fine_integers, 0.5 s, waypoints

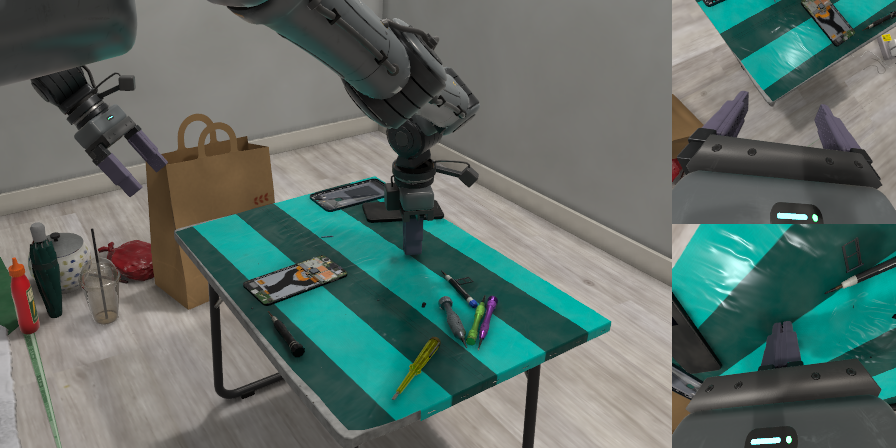R 581 -148 22, 5 -1 -100, -74 -67 -3, 2. L 366 261 117, 27 -58 -77, -90 -43 0, 94. Base. Camera -360 -697 637, 70 53 -47, 60 -80 0
58116,-14833,2155,-28552,12755,-771,180,36626,26122,11704,22370,-14185,8151,9400,0,0,0

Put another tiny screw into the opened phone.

53761,-12711,3697,-28128,4952,-3738,532,36558,25990,11696,22367,-14178,8148,9400,2,4,-1
